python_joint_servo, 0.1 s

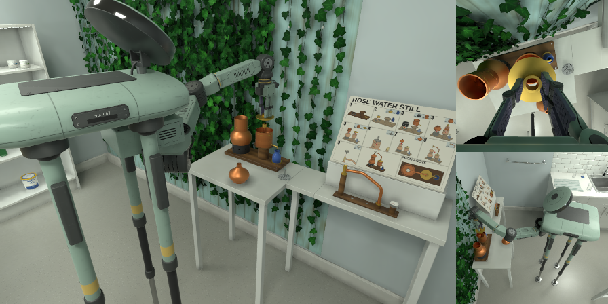R joints -51 112 81 66 74 104 -19, 807 156 274, 5 -1 -100, 0 -100 1, 32. Torso joints 592. Base. Camera -147 -845 724, 53 73 -44, 81 -59 -2
arm.servo_j([-0.895, 1.947, 1.412, 1.155, 1.288, 1.812, -0.327])
arm.gripper.move(0.032)
torso.move(0.592)
base.move(0.000, 0.000, 0.000)

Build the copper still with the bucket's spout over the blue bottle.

arm.servo_j([-0.901, 1.925, 1.428, 1.168, 1.309, 1.783, -0.322])
arm.gripper.move(0.024)
